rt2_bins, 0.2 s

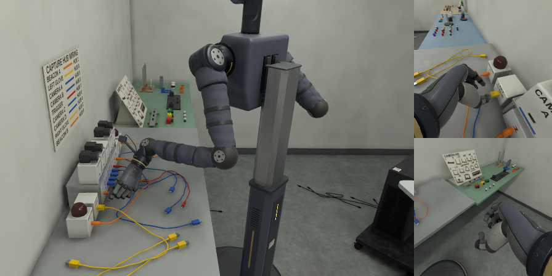R 265 -371 241, 19 49 -85, 93 -37 0, 17, tips 17 24 106, 17 69 108, 6 43 74, -10 40 66, -21 39 60. L 231 546 91, 44 45 -78, 72 -69 1, 12, tips 15 -28 124, 15 -66 126, 6 -43 74, -10 -40 66, -21 -39 60. Base. Camera -666 1125 776, 57 -72 -40, -77 -64 5

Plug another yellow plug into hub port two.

0 128 128 128 128 128 128 209 128 128 128 128 128 128 128 128 128 128 128 128 128 128 128 125 131 132 126 129 127 223 129 129 129 128 127 128 128 128 128 128 128 128 128 128 128 128 128 128
